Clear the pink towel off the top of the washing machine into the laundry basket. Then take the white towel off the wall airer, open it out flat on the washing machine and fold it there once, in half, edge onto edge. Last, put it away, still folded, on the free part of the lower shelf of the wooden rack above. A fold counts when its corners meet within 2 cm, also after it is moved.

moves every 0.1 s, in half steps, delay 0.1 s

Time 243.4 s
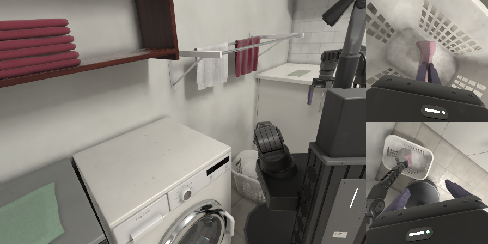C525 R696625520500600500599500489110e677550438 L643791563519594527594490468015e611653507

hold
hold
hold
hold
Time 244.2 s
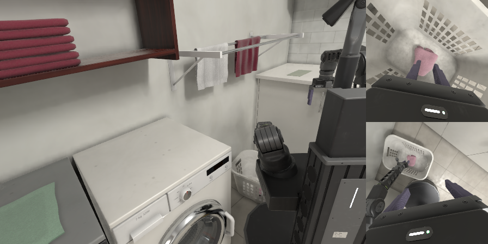C525 R696625520500600500599500489110e677550438 L643791563519594527594490468039e611653507

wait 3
L497492500503502503500
L496486501501506507500
L491476502501510514500
L488466505504514520503
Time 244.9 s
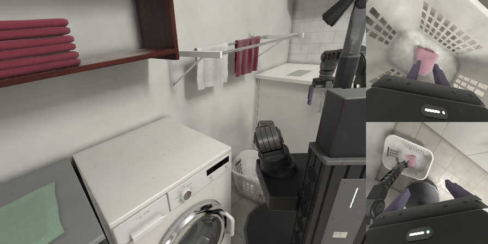C525 R696625520500600500599500489110e677550438 L643789563516595527593494465039e613651507

L484458505505518525500
L482452507503520529504
L482450507503522529500
L484450508504522530504
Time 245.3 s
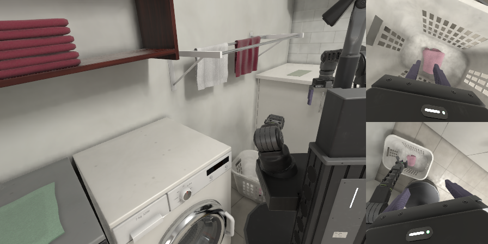C525 R696625520500600500599500489110e677550438 L639779565502596529587513452043e625642505

L482452507504520530500
L482450507504520530500
L484450508504520530500
L482450507503522529503
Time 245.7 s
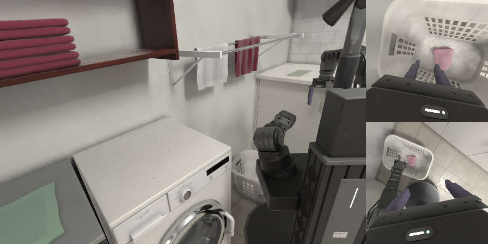C525 R696625520500600500599500489110e677550438 L635768567486593533572533439045e636635498

L478450508503522529500
L475448510503520529500
L469450510501518530500
L459450510497518531500
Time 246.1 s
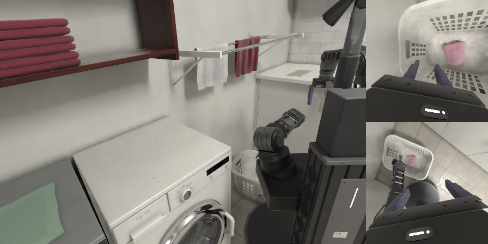C525 R696625520500600500599500489110e677550438 L631757569472588538553548430048e644631492

L451450509495518532500
L448448512494516531500
L444450510493516532500
L442450511493516532500
